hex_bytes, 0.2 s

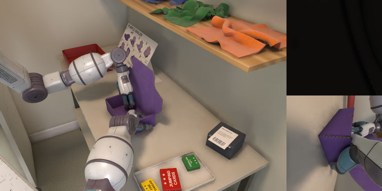R 15 750 829, 73 59 35, -45 2 89, 5, tips 23 44 152, 30 69 151, 6 69 155. L -108 750 1007, -4 99 16, -44 -16 89, 50, tips 21 -23 153, 30 -94 155, 6 -93 154. Base. Camera 779, -1 58 82, 100 1 0

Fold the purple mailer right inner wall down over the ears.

8047F67FC800800800FFF7FC81F7E78047EA7F68017E47F38008008008008008008B2800800800800800800800800800800800800
